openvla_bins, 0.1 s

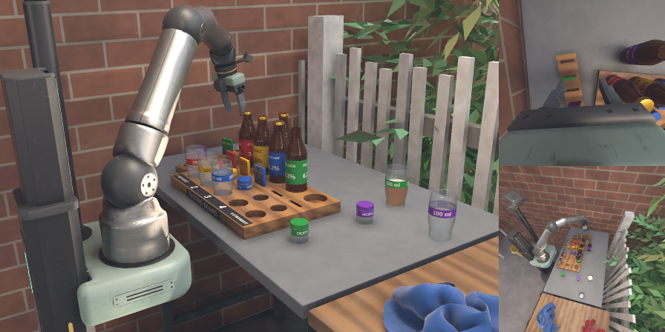R -44 -180 1626, 20 88 44, 64 22 -74, 66. Base. Camera 522, -3 -95 -32

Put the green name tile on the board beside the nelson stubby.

121 138 139 127 125 127 152 128 128 128
